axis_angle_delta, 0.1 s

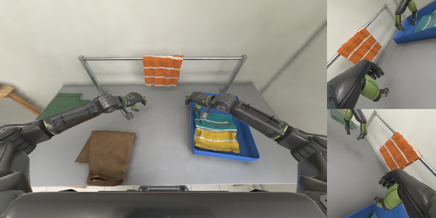R 518 -163 138, 24 10 -97, 74 63 24, 39, tips 15 20 124, 21 74 126, 4 74 125, -13 75 122, -28 76 109. L 515 137 137, 25 -9 -96, -74 63 -25, 39, tips 15 -20 125, 21 -74 126, 4 -74 125, -13 -75 122, -28 -76 109. Base. Head 0 52. Camera 98 0 652, 61 0 -79, 0 -100 0

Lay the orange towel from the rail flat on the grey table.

right position: 0.9 1.0 0.1; rotation: 0.50 -0.47 -0.73 9.0; gripper: 3.9; thumb: 0.0 0.0 0.0; ring: 0.0 0.0 0.0; little: 0.0 0.0 0.0
left position: 1.0 1.1 0.0; rotation: -0.52 -0.46 0.72 8.6; gripper: 4.0; thumb: 0.0 0.0 0.0; middle: 0.0 0.0 0.0; ring: 0.0 0.0 0.0; little: 0.0 0.0 0.0
base: 0.0 0.0 0.0
